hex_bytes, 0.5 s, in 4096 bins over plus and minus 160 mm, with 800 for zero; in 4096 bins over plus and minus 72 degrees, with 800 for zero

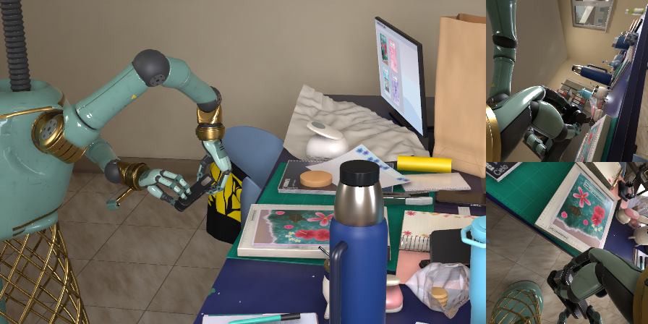R -106 661 1707, -52 83 18, 72 55 -42, 15, tips 12 24 104, 17 50 105, 3 52 105. L -159 674 1653, 78 55 -31, -31 76 57, 28, tips 13 -22 103, 17 -60 104, 3 -66 104. Camera 773, -1 34 94, 100 3 0

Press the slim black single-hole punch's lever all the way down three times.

800800800800800800FFB800800800800800800800800800806858805800800800EC37DE8CC8478097AF81E7FF813810
